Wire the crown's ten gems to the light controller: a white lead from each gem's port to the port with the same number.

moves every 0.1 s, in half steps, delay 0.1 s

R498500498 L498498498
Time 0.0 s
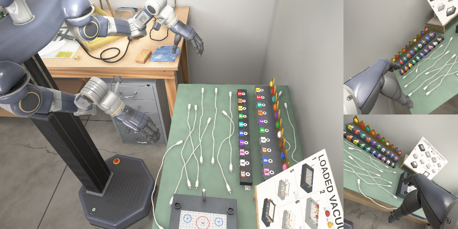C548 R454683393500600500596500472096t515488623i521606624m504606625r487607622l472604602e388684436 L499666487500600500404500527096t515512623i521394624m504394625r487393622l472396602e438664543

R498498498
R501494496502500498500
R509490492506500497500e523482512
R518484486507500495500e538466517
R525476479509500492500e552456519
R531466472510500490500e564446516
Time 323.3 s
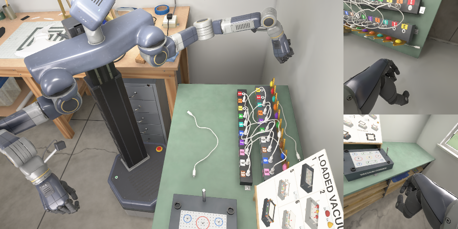C548 R402693335524597511543500410000t518536606i518557608m506544575r490540566l478539560e314671390 L622701515572557540511434574028t516486612i517430608m506457574r490460566l479461560e522672537

L491530506459450509500t500491494
L492528503459450509500t500494499e498520498
L492528501461450508500t500500499i501504499m500500499r500500499l500500499e498516500
L490528502461450510500t500501500i500501500m501500500r500500501l501500500e496518501
L490530502459450511500t501498500m501500500r500500501e496522501
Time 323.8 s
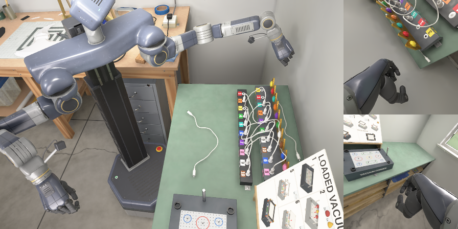C548 R402693335524597511543500410000t518536606i518557608m506544575r490540566l478539560e314671390 L619711516545579542475466590020t516480607i517433607m506457574r490460566l479461559e521678536

L490528504459450511500t501497500i500498500m500500501l500500501
L490528504459450511500t500499499i500500499m499500500
L492528503459450511500t500498500i500499500
L494526503460452513500
L496522501460452515500t500498500
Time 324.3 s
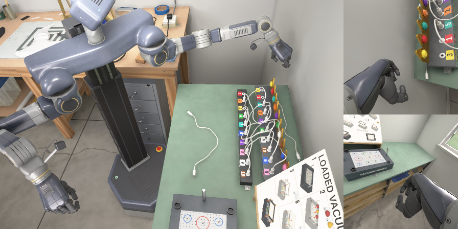C548 R402693335524597511543500410000t518536606i518557608m506544575r490540566l478539560e314671390 L617719516519595523436494577017t517476607i517431608m506457574r490460567l478461560e519685537

L498520498460452515500
L498520498460452515500e496514501
L498518500460452517500
L498518500460452517500
L498520498458452515500
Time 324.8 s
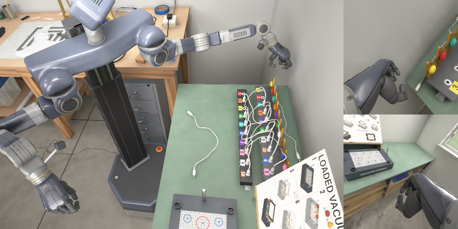C548 R402693335524597511543500410000t518536606i518557608m506544575r490540566l478539560e314671390 L616725514501599490409505540016t517475606i517431608m506457574r490460567l478461560e517690536

L498530500460452515500
L496548501462454516500
L496572501470464513500
L498596500483480507500e487540484
L498598500e495532481
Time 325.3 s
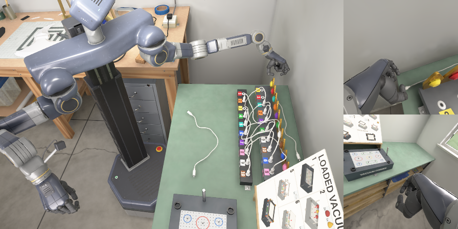C548 R402693335524597511543500410000t518536606i518557608m506544575r490540566l478539560e314671390 L616742513498592460400500505016t517475606i517431608m506457574r490460567l478461560e514700534

L498582500e499524480
L498554500500500498500
L498526500
hold
hold
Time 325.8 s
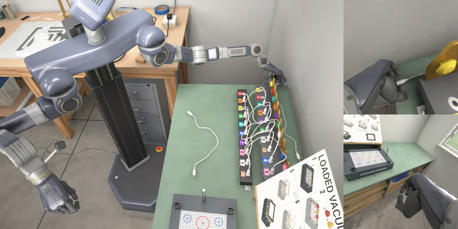C548 R402693335524597511543500410000t518536606i518557608m506544575r490540566l478539560e314671390 L616755513498591459400500505016t517475606i517431608m506457574r490460567l478461560e514704530

hold
hold
L498510500t501496500i501505500
L498520502
L498520502i500505500
L500514500t500498500i500505500
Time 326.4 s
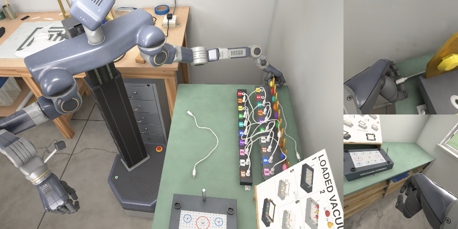C548 R402693335524597511543500410000t518536606i518557608m506544575r490540566l478539560e314671390 L616758513498591459400500505010t518472606i518435608m506457574r490460567l478461560e514704529

Lt500498500i500505500
L498500500t500498500i501505500
Lt500497500i501505500
Lt500497500i501505500
Lt499496500i500505500
